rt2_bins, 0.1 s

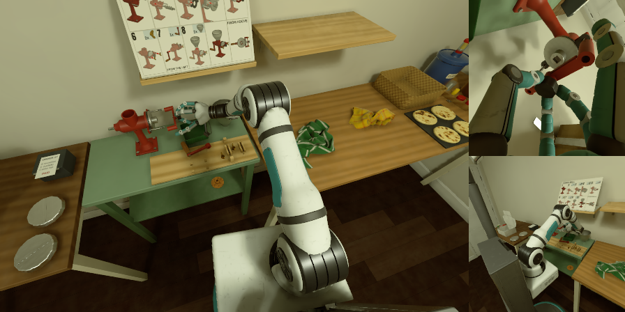R 735 316 162, 22 96 -18, 7 17 98, 25, tips 0 -21 146, 89 -29 145, 12 16 146, -11 16 146, -89 -29 145. Base. Head -9 54. Camera 16 176 789, 58 -10 -81, -16 -99 0

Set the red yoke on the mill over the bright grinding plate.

0 131 128 126 130 132 126 239 128 128 128 128 128 128 128 128 128 128 128 128 128 128 128 128 128 128 128 128
